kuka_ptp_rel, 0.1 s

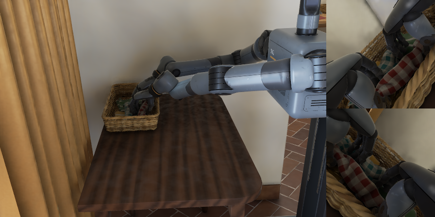R joints 9 63 -14 100 53 -47 13, 610 -418 38, 14 1 -99, 98 15 14, 48, tips 17 15 124, 26 79 125, 6 79 125, -15 79 121. L joints 88 -12 -101 43 49 -39 80, 619 -309 40, 15 -11 -98, -89 42 -19, 34, tips 17 -21 124, 26 -72 125, 6 -72 124, -15 -72 121. Torso joints 564. Base. Camera 538 1063 648, -1 -92 -40, -100 3 -4

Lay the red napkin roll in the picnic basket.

R: PTP_REL {A1 -0.07, A2 0.27, A3 0.28, A4 0.32, A5 0.24, A6 -0.27, A7 0.08}
R: GRIP(47.9)
L: PTP_REL {A1 0.30, A2 0.45, A3 0.32, A4 0.69, A5 0.02, A6 -0.32, A7 -0.03}
